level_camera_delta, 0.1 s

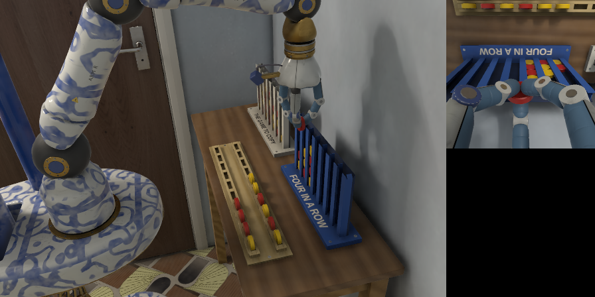R 126 430 752, 0 100 0, 31 0 95, 7, tips 0 -10 145, 9 4 144, -13 8 146. Base. Camera 1425, -5 54 84, 100 9 0

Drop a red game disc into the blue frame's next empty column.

R538509498500500499493t500503498i497503500m509493495 B500500500
